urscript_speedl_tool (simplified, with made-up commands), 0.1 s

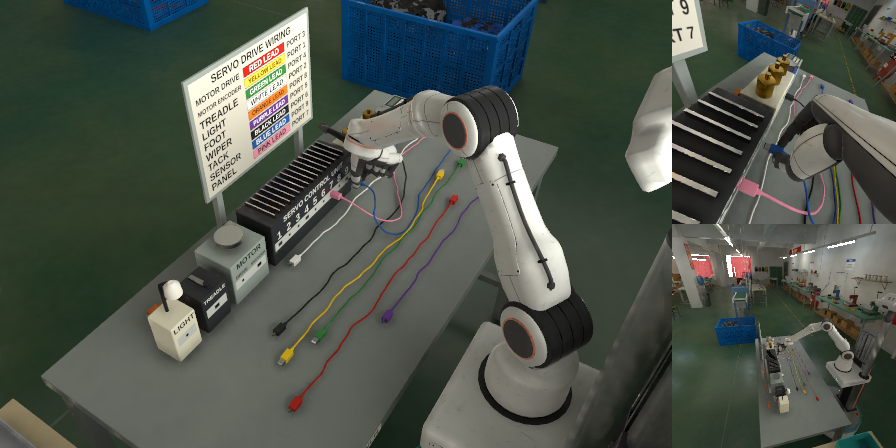R 56 1021 1294, -22 97 14, 54 1 84, 1, tips 22 50 175, 24 81 177, 9 64 90, -15 61 80, -31 59 72. Base. Camera 1095, -1 67 74, 100 1 0

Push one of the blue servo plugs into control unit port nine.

speedl(in_tool([0.001, 0.001, 0.005, -0.02, 0.02, 0.00]), a=5)
rq_move(255)
set_thumb([0.000, 0.000, 0.000])
set_index([0.000, 0.000, 0.000])
set_middle([0.000, 0.000, 0.000])
set_ring([0.000, 0.000, 0.000])
set_little([0.000, 0.000, 0.000])
set_base([0.000, 0.000, 0.00])
